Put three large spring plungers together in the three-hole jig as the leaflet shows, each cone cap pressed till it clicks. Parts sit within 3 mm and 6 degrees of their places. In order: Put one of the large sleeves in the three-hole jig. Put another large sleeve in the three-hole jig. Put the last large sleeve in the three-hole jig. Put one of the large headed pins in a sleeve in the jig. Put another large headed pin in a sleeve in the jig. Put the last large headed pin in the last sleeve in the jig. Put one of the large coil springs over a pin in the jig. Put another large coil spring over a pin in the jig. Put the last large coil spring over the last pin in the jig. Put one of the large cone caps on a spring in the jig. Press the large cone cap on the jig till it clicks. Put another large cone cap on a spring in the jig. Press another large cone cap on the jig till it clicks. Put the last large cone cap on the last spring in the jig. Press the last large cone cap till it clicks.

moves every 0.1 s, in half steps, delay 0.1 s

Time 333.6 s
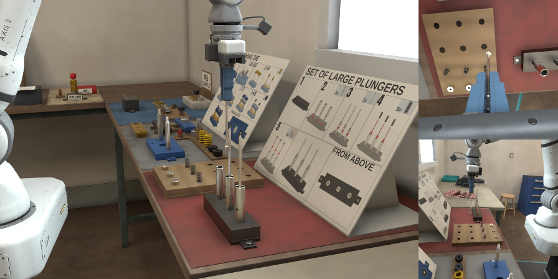C515 R509545507500600501530501405004e425460477

R486478394
R487484397
R491490414
R491496435
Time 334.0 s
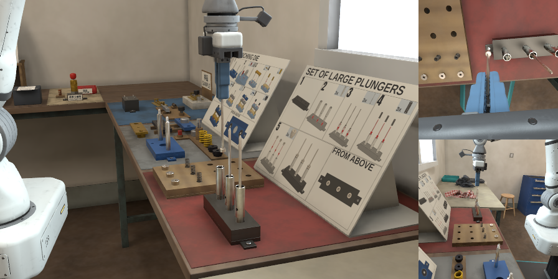C515 R506541486500600501530501405004e418457470

R495500466
R499500487
hold
hold
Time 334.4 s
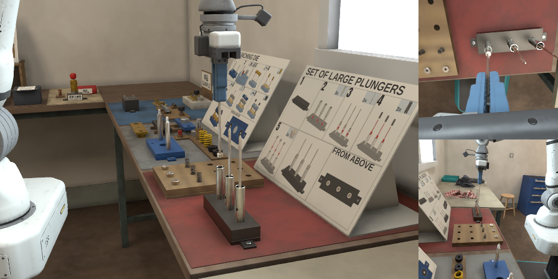C515 R505540477500600500530500405004e416456468

R500516500
R499534502
R502542501
R502538501
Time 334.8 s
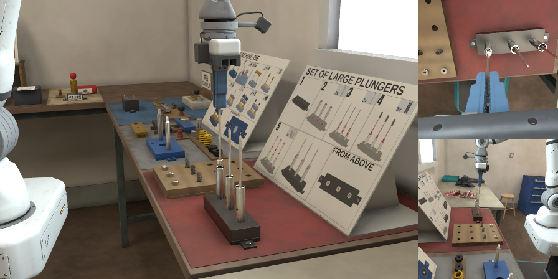C515 R505545477500600500530500405004e417456468

R500552500
R500564500
R500560500
R500540500
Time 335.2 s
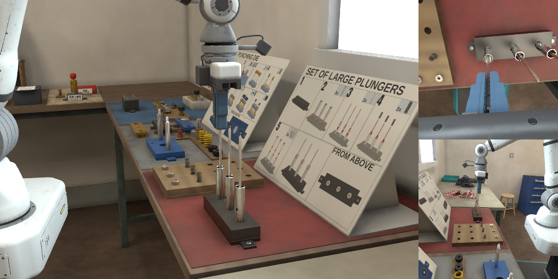C515 R505556477500600500530500405004e420458468

R498518499
R498506499
hold
hold
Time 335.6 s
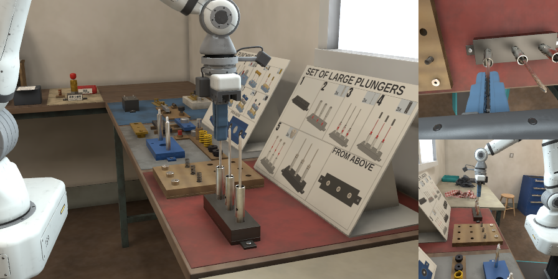C515 R505560477500600500530500405004e423458468

R500500500500500500516
hold
hold
hold
hold
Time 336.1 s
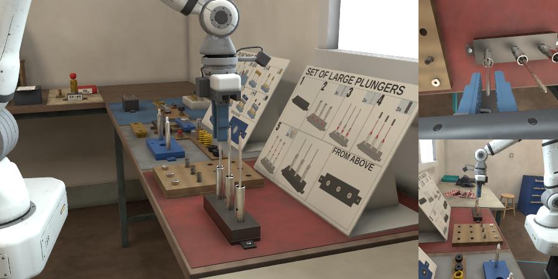C515 R505560477500600500530500405020e422458468

hold
R513496506500500504500
R535490515496500510500
R532506535495500516500
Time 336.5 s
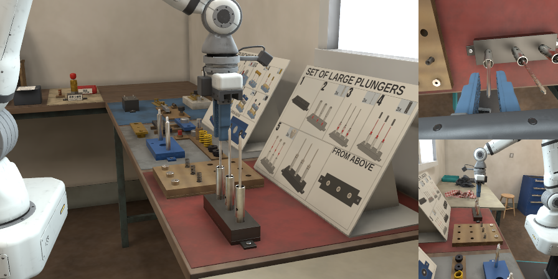C515 R506559478498600500530500405020e424459468

R500536559494500520500
R466560576492500523504
R450568579491500525500
R444570578491500525500
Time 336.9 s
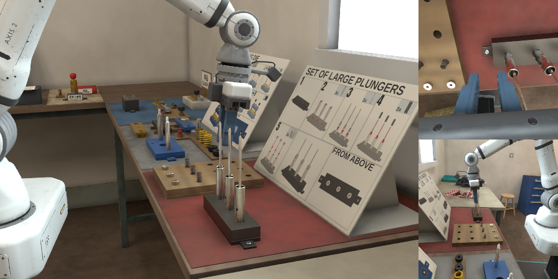C515 R505567490484599495530500405024e434463474

R445570576494500525500
R450562568495500523500
R460548555495500518500
R475530536497500512500
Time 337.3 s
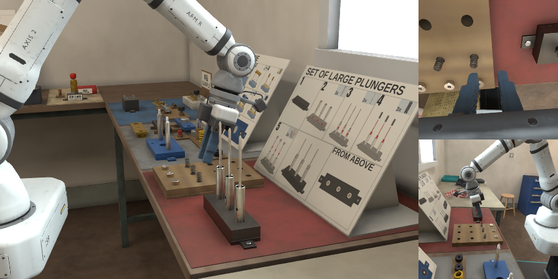C515 R495581505467594490530500405024e443469483

R488514516
hold
hold
hold
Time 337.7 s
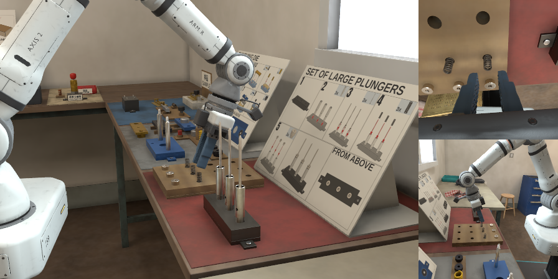C515 R492584508464593489530500405024e446472487

R500516500
R500532500
R500536500
R500528500
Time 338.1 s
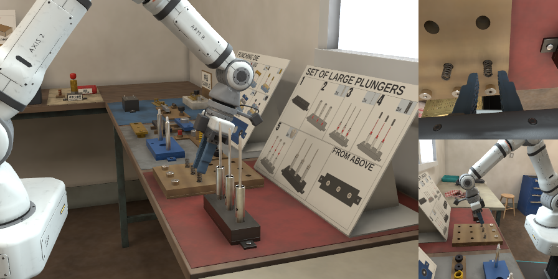C515 R493588508464593489530500405024e447473487

R498514499
hold
R500500500
R500500500500500500476
hold
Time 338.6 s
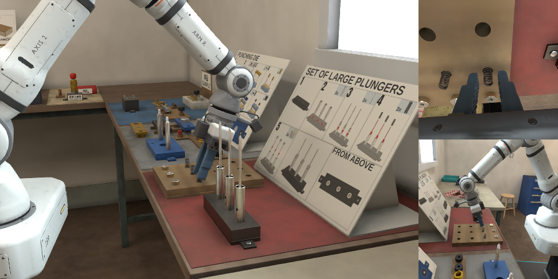C515 R492590508464593489530500405024e449474488

hold
hold
hold
hold
R500472500
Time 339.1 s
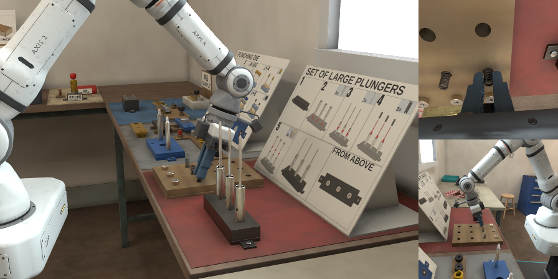C515 R492590508464593489530500405011e449475488

R501440498
R503410492
R505396484
R509388475
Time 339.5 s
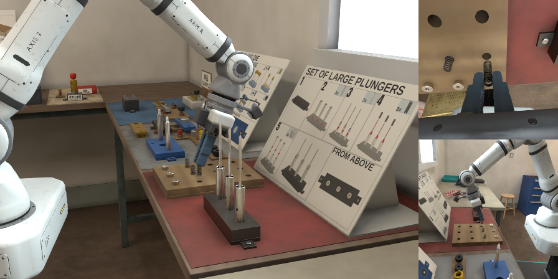C515 R493580507464593489530500405011e444471486

R511388467
R516392460
R518398452
R525410438
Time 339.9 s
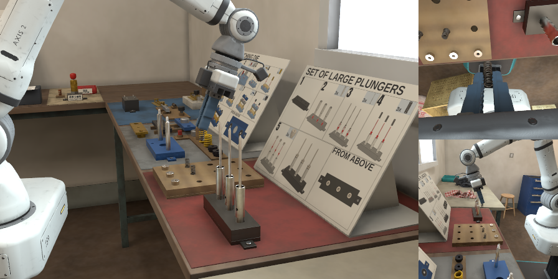C515 R495558501464593489530501405011e436465480

R530426422
R538450406
R541472398
R541488394
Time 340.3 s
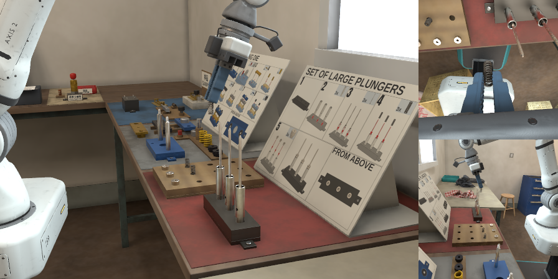C515 R501542486464593489530501405011e434463474

R542498392
R543502390
R543502395
R534502413
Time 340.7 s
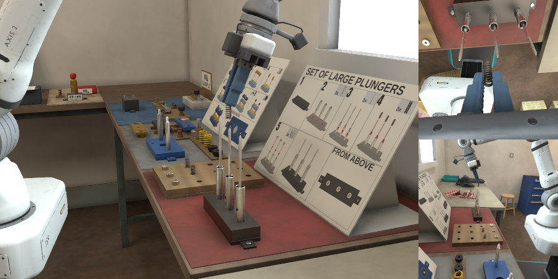C515 R510541464464593489530501405011e440466467

R525502435
R513500465
hold
hold
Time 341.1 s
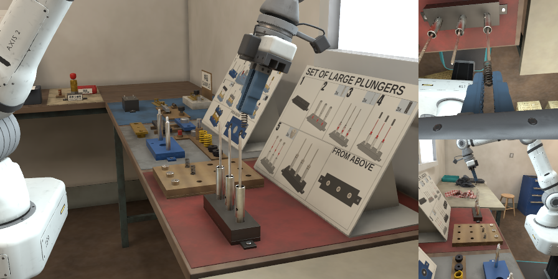C515 R515541450464593489530501405011e445469461

hold
R492510497
R486522496
R488528497
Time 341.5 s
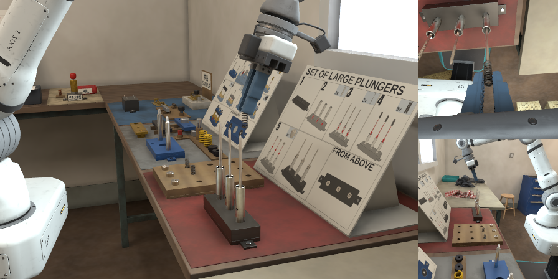C515 R515541450464593489530500405011e445469462

R496534500
R500552500
R500574500
R498586499
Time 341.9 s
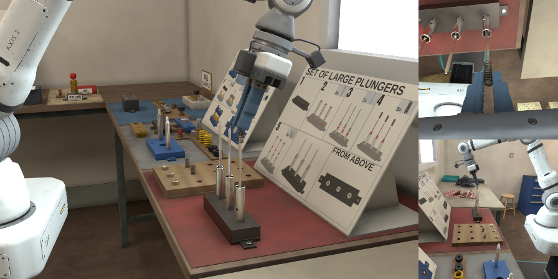C515 R513549449464593489530500405011e445469461

R500586500
R500572500
R500556500
R500544500
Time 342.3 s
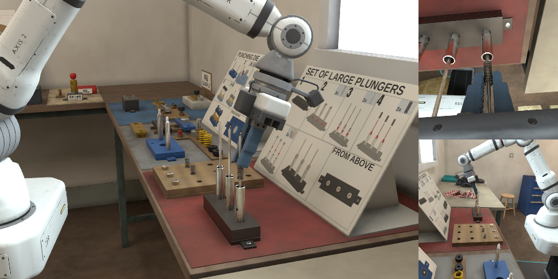C515 R513566449464592489530500405011e450472461

R500536500
R500522500
hold
hold
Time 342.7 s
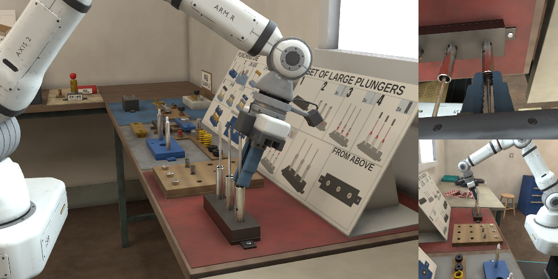C515 R513574449464593489530500405011e453474461

R500500500
R500500500500500500513
hold
hold
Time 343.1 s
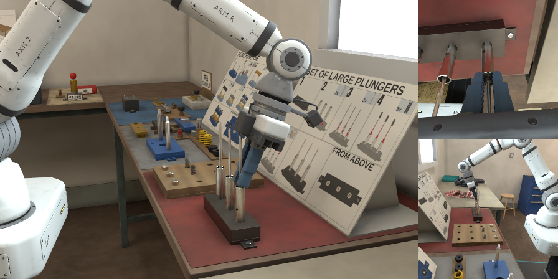C515 R513574449464593489530500405011e453474461

hold
hold
hold
R503498502
R524492511
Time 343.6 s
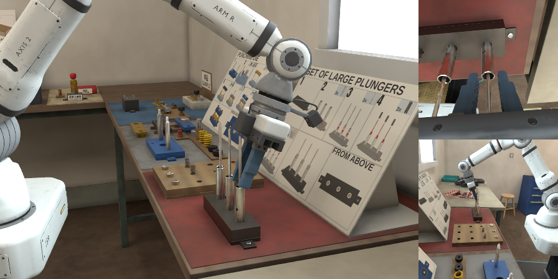C515 R513574449464593489530500405024e453474461

R542486527
R530488561
R499492594
R476496613
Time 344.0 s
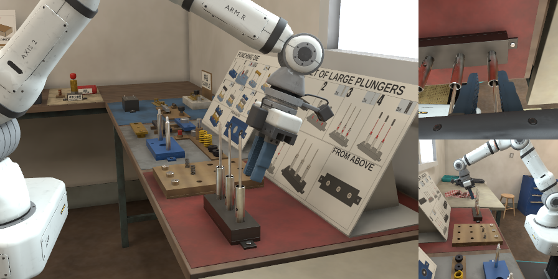C515 R519572455464593489530500405024e456477463

R467498612
R464500612
R460502612
R455510609
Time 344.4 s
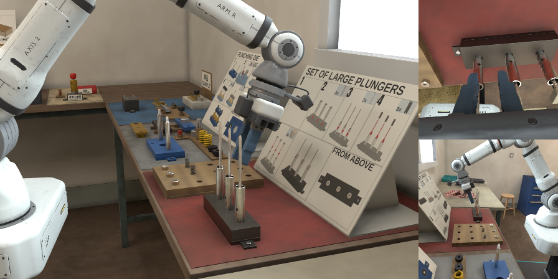C515 R513571478464593488530500405024e452474473

R448518604
R441528600
R437534595
R436536590
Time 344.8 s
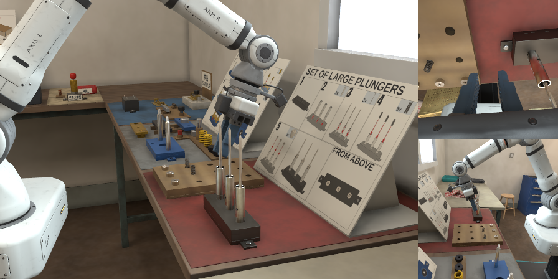C515 R501576502464593488530500405024e447472485

R438536586
R448530574
R460522555
R479510529
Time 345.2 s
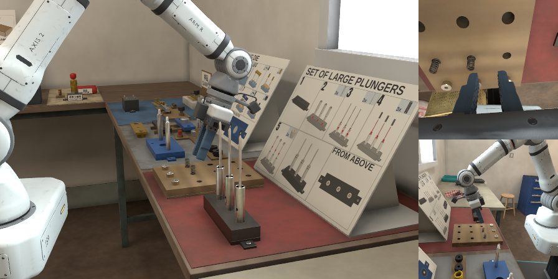C515 R491582517464593488530500405024e445472491

R493504512
hold
hold
R500516500
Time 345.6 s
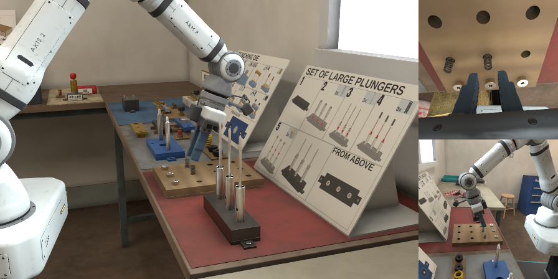C515 R488584521464593489530500405024e444473493

R501532498
R500538500
R500528500
R498514499
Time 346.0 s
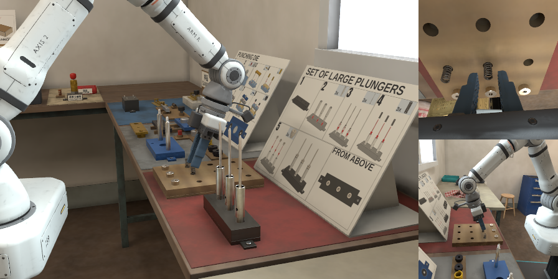C515 R488589521464593489530500405024e446475494

hold
hold
R500500500500500500476
R500500500
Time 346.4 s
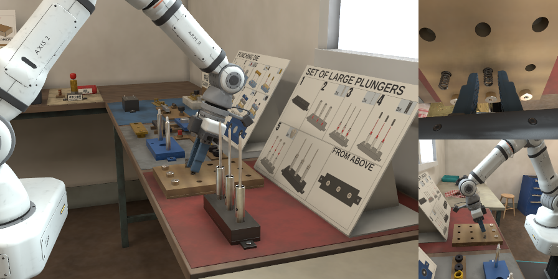C515 R488590521464593489530500405024e447475494

hold
hold
hold
hold
R500474500
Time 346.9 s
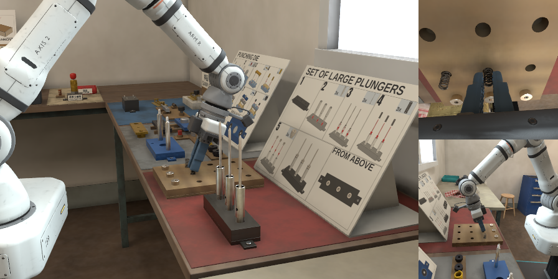C515 R488591521464593489530500405011e447475494

R501448498
R504422486
R511410471
R519406455
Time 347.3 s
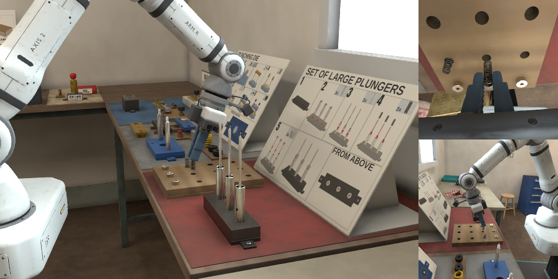C515 R488582520464593489530500405011e443472492

R522410443
R525416438
R525418435
R525420435
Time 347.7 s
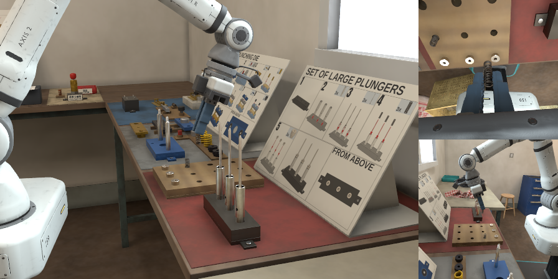C515 R493563510464593489530501405011e437466484

R527424432
R531432425
R534444417
R534458408
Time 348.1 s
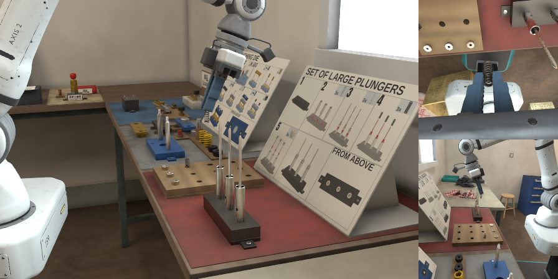C515 R498548496464593489530501405011e435464477

R538470403
R539484401
R538494406
R530500422
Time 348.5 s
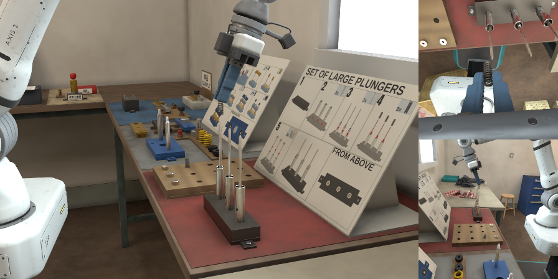C515 R507541474464593489530501405011e439465469

R522502443
R512500470
hold
R500500500
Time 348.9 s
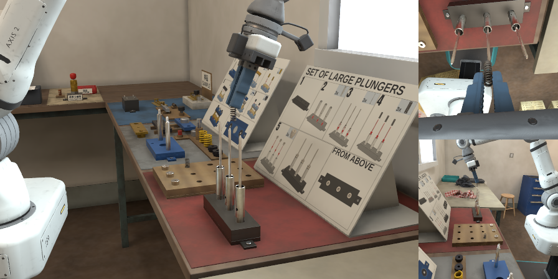C515 R511541464464593489530501405011e441467467

hold
R498502499
R492510497
R484518495
